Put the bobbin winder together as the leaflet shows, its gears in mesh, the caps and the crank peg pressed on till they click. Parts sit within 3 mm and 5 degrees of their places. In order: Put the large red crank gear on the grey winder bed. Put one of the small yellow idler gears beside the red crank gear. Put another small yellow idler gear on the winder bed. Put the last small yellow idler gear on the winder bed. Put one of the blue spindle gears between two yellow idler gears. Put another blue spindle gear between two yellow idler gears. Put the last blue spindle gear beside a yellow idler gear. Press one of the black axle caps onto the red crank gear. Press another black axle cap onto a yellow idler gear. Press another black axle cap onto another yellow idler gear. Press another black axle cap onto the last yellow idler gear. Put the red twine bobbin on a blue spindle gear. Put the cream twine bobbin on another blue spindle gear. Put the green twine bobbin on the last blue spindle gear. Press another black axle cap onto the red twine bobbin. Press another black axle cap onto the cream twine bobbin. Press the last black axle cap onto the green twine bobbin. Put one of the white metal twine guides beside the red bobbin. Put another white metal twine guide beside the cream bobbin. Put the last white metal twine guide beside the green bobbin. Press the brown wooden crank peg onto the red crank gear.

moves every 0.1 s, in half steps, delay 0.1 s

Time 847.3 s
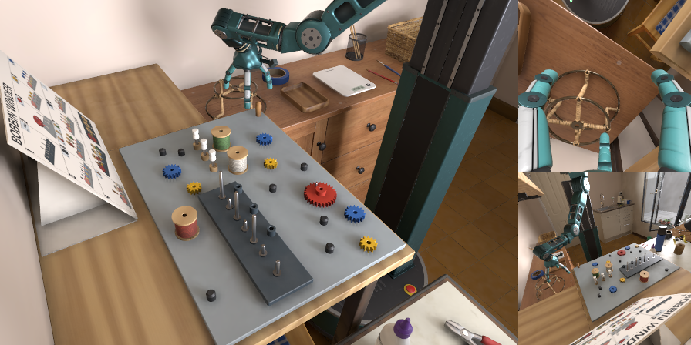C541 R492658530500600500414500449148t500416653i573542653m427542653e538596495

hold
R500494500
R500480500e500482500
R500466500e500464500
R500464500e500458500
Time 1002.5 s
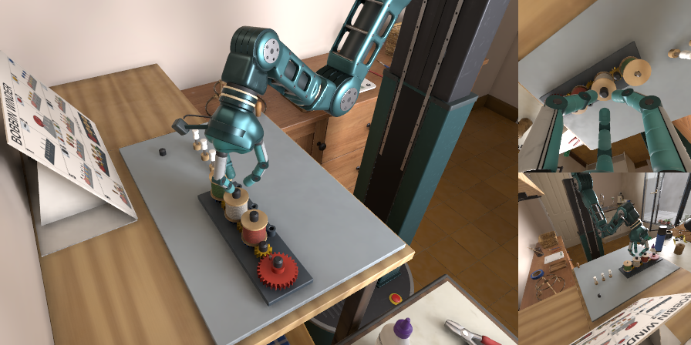C541 R490625386500600500550500587027t500478652i519511652m481511653e541605435

hold
hold
hold
R498520499
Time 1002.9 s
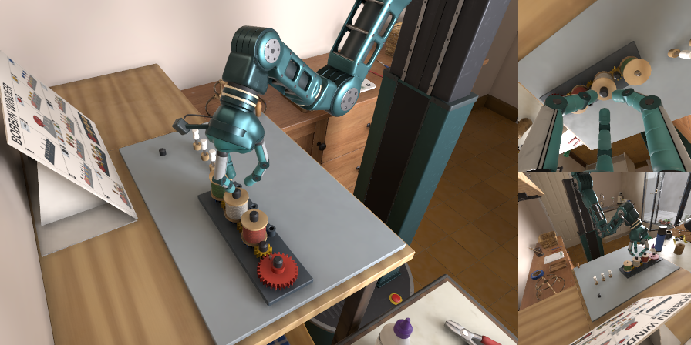C541 R490625386500600500550500587027t500478652i519511652m481511653e541605435

R498536499
R500532500
R500518500
R500508500
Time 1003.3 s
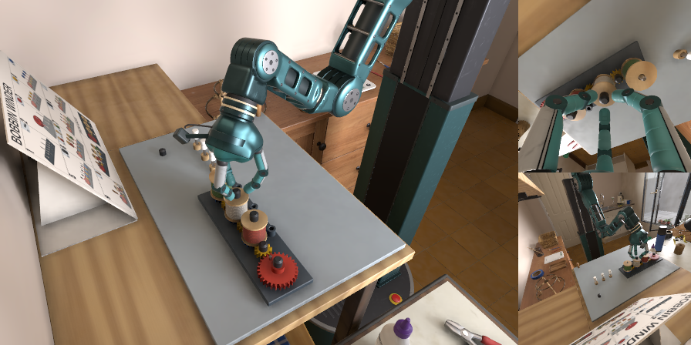C541 R490630386500600500549500587027t500478652i519511652m481511653e543606437

R500504500
hold
hold
Rt500505500i496498500m505497500
Rt500510500
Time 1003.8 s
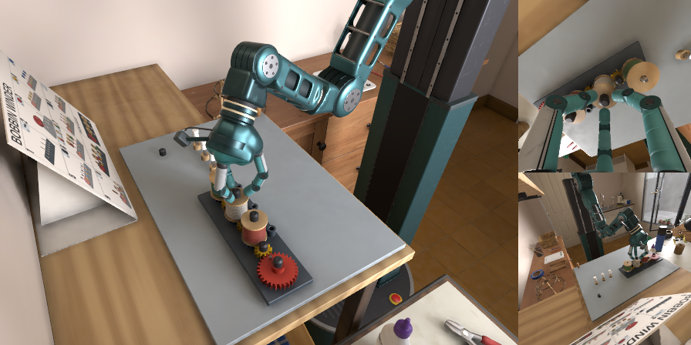C541 R490631386500600500549500587027t500478652i519511652m481511653e543606437

Rt500504500i496497500m505497500
Rt500505500i495497500m505497500
Rt500499500
Rt500501499i499499499m502499498
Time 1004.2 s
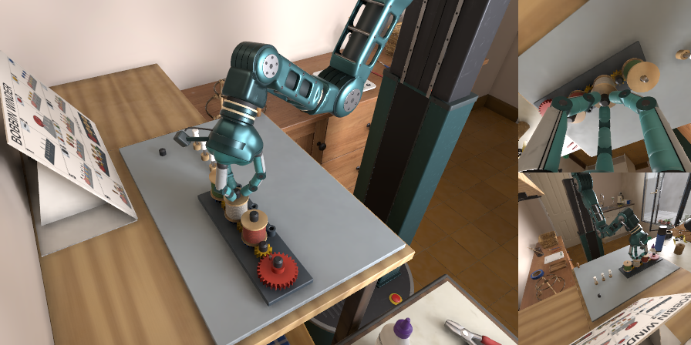C541 R490631385500600500549500587015t500485653i514508653m487508653e543606437

Rt500505498i495497497m506496496
Rt500509496i492495495m510494494
Rt500510496i490494494m511493494
hold
Rt500508496
Rt500505497i494496497m507495496
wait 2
Ri494496497
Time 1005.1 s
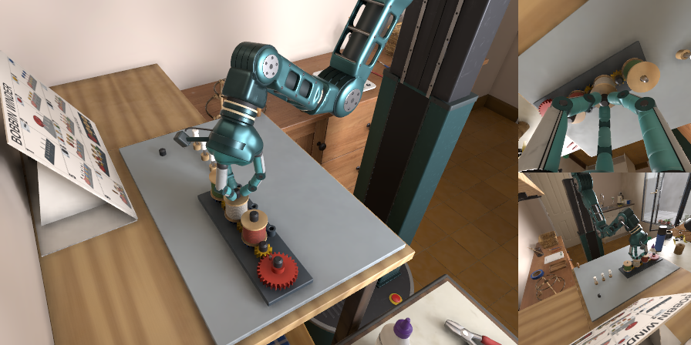C541 R490631385500600500550500587013t500485652i513507652m488507652e543606437

R500500500t500511495i488493493m514492492
R500504500t500518490i479488486m522487485
R500512500t500521488i476486482m526485481
R500522500i476486483
R500524500t500523486i473484479m529483477
R500524500501500498500t500527483i469481474m533480472
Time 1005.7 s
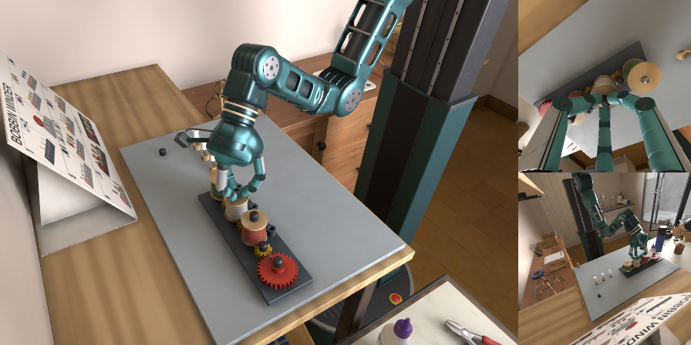C541 R490632385499600499550501587010t500487651i512507651m488507651e544606437

R500516500t500530479i465480468m537479466
R500498500i464479468
R500490500
Rt500531479
